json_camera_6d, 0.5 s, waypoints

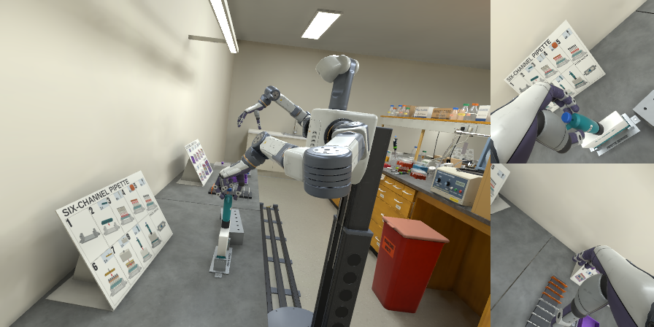R 24 -211 1424, -12 97 22, -99 -11 -4, 96, tips 15 -12 123, 21 106 124, 4 106 125, -13 107 122, -28 104 102. L -58 113 886, -11 97 21, 99 13 -7, 31, tips 15 -22 124, 24 -68 125, 6 -68 125, -10 -43 56, -22 -41 51. Base. Camera 565, 12 -97 -22
{"right": {"position": [0.024, -0.211, 1.424], "rotation": [0.015, 0.221, -0.975, -0.993, -0.112, -0.041], "gripper": 0.096, "thumb": [0.015, -0.012, 0.123], "index": [0.021, 0.106, 0.124], "middle": [0.004, 0.106, 0.125], "ring": [-0.013, 0.107, 0.122], "little": [-0.028, 0.104, 0.102]}, "left": {"position": [-0.058, 0.113, 0.886], "rotation": [0.094, -0.204, 0.975, 0.989, 0.132, -0.067], "gripper": 0.031, "thumb": [0.015, -0.022, 0.124], "index": [0.024, -0.068, 0.125], "middle": [0.006, -0.068, 0.125], "ring": [-0.010, -0.043, 0.056], "little": [-0.022, -0.041, 0.051]}, "base": [0.000, 0.000, 0.000]}

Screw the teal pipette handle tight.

{"right": {"position": [0.024, -0.211, 1.424], "rotation": [0.015, 0.221, -0.975, -0.993, -0.112, -0.041], "gripper": 0.096, "thumb": [0.015, -0.012, 0.123], "index": [0.021, 0.106, 0.124], "middle": [0.004, 0.106, 0.125], "ring": [-0.013, 0.107, 0.122], "little": [-0.028, 0.104, 0.102]}, "left": {"position": [-0.056, 0.095, 0.881], "rotation": [0.821, -0.023, 0.570, 0.558, 0.242, -0.794], "gripper": 0.032, "thumb": [0.014, -0.023, 0.124], "index": [0.024, -0.071, 0.125], "middle": [0.006, -0.070, 0.125], "ring": [-0.010, -0.040, 0.064], "little": [-0.021, -0.039, 0.058]}, "base": [0.000, 0.000, 0.000]}
